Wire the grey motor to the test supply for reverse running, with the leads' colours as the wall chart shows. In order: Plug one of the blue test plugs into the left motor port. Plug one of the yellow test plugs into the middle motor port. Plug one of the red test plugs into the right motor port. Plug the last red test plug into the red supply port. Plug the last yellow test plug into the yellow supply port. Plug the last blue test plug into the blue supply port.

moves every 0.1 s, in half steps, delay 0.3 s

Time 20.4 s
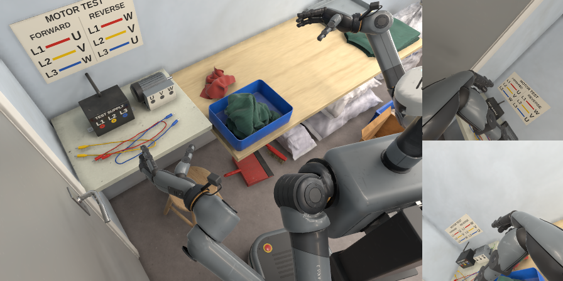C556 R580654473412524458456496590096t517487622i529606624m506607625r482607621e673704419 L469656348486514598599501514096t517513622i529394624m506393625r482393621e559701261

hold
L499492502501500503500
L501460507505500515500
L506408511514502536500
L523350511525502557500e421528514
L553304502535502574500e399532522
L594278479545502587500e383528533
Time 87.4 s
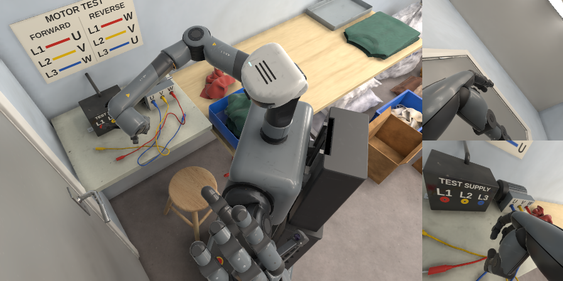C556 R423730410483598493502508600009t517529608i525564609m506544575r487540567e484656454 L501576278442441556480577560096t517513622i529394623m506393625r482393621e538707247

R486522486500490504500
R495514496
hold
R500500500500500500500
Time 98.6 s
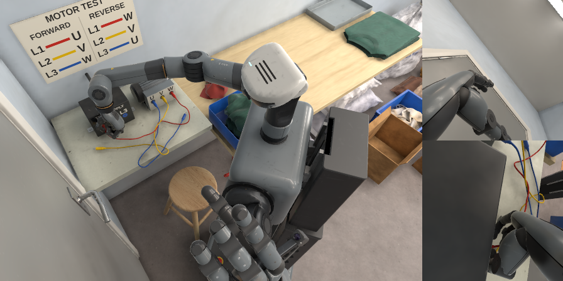C556 R391734419440577478579561497008t517529608i525564609m506544575r487540566e482677450 L501576279442441556480577560096t517513622i529394623m506393625r482393621e537707247

R507466462507502505500
R498476462507502505500
R492488471506500502500
R493496484
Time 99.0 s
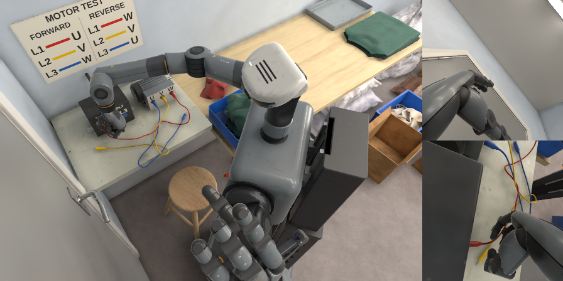C556 R394728415438576481578563498008t517529608i525564609m506544575r487540566e483675453 L501576279442441556480577560096t517513622i529394623m506393625r482393621e537707247

hold
hold
hold
hold
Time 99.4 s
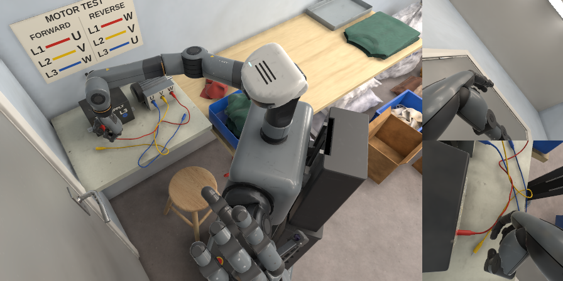C556 R393725409437576483577564500008t517529608i525564609m506544575r487540566e481672450 L501576278442441556480577560096t517513622i529394623m506393625r482393621e537707247

hold
R499498497e501508498
R493498491503500503500e496512490
R482496480506498507500e490518477
R473494466507496509500e483526461
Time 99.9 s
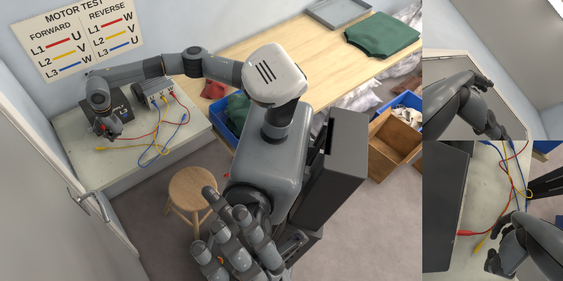C556 R393725410437576483577564500008t517529608i525564609m506544575r487540566e481672450 L501576278442441556480577560096t517513622i529394623m506393625r482393621e537707247

R468498457508498507500e479534444
R468502455508500507500e480540436
R475510460507502505500e487540437
R485518466506506500500e491534441
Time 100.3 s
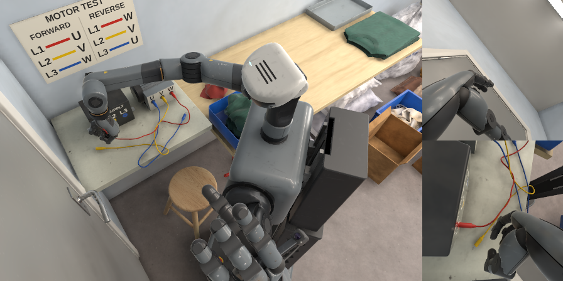C556 R389724406434574485574567503008t517529608i525564609m506544575r487540566e479677445 L501576279442441557480577560096t517513622i529394623m506393625r482393621e538707247

R493522474505506498500e494528450
R498520482503504497500e497522464
R500512489e499512480
hold
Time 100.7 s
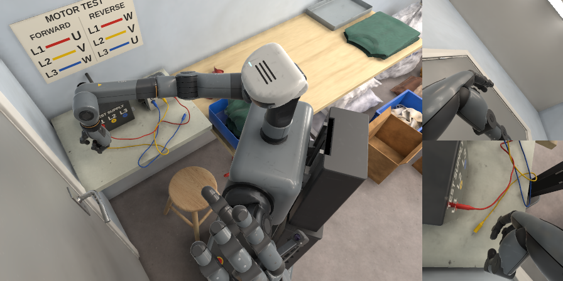C556 R383726397432573489573569505008t517529608i525564609m506544575r487540566e475684431 L501576278442441556480577560096t517513622i529394623m506393625r482393621e537707247

hold
hold
hold
R495500507500498500500
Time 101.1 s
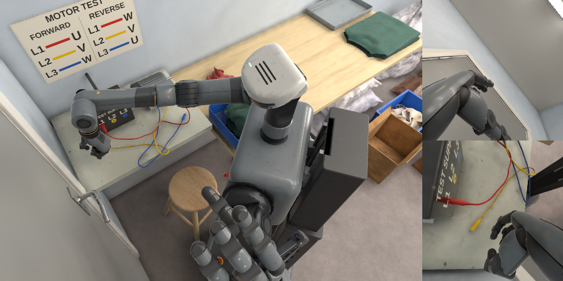C556 R383729395433574492574567505008t517529608i525564609m506544575r487540566e475687426 L501576278442441556480577560096t517513622i529394623m506393625r482393621e538707247

R488500515500492500500
R476502529502486501500e492472503
R467504541502482501500
R462510547500480500500
R461520543500480500500
